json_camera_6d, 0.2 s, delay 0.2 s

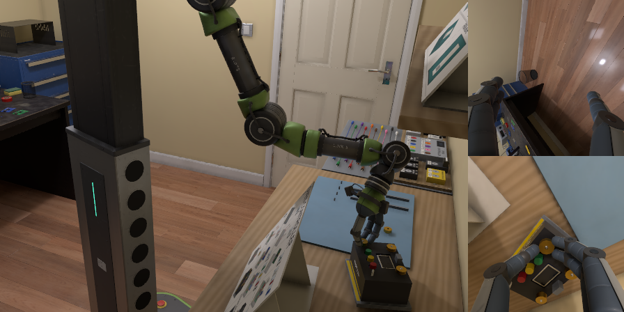R 349 223 1159, -4 91 41, 77 -24 60, 19, tips 0 -19 145, 12 17 146, -12 16 146. L -636 -128 1952, 2 40 92, -14 91 -39, 126, tips 0 75 145, 12 -74 147, -12 -74 147. Base. Camera 1620, 3 -91 -41
{"right": {"position": [0.349, 0.223, 1.159], "rotation": [-0.643, -0.335, 0.689, 0.765, -0.236, 0.599], "gripper": 0.019, "thumb": [0.000, -0.019, 0.145], "index": [0.012, 0.017, 0.146], "middle": [-0.012, 0.016, 0.146]}, "left": {"position": [-0.636, -0.128, 1.952], "rotation": [0.990, 0.116, -0.077, -0.137, 0.909, -0.393], "gripper": 0.126, "thumb": [0.000, 0.075, 0.145], "index": [0.012, -0.074, 0.147], "middle": [-0.012, -0.074, 0.147]}, "base": [0.000, 0.000, 0.000]}

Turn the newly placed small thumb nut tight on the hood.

{"right": {"position": [0.350, 0.222, 1.160], "rotation": [-0.998, -0.016, -0.062, -0.050, -0.408, 0.911], "gripper": 0.025, "thumb": [0.000, -0.021, 0.145], "index": [0.012, 0.021, 0.146], "middle": [-0.012, 0.020, 0.146]}, "left": {"position": [-0.636, -0.127, 1.952], "rotation": [0.990, 0.115, -0.078, -0.136, 0.909, -0.394], "gripper": 0.126, "thumb": [0.000, 0.075, 0.145], "index": [0.012, -0.074, 0.147], "middle": [-0.012, -0.074, 0.147]}, "base": [0.000, 0.000, 0.000]}
